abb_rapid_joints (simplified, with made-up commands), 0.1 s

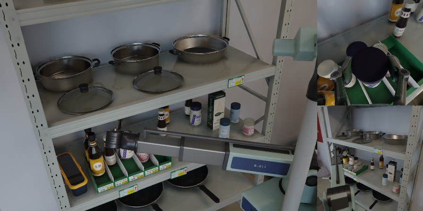R joints -55 96 155 154 -58 -90 83, 650 532 193, 73 -43 -53, -51 -86 0, 67. Torso joints 628. Base. Camera -533 889 1075, 78 -36 -51, -44 -89 -5
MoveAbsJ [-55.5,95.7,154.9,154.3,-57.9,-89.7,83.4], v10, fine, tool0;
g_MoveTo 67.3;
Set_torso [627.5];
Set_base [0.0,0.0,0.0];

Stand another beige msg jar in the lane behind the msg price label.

MoveAbsJ [-55.2,93.7,155.3,154.8,-57.9,-88.4,84.8], v100, fine, tool0;
g_MoveTo 57.5;
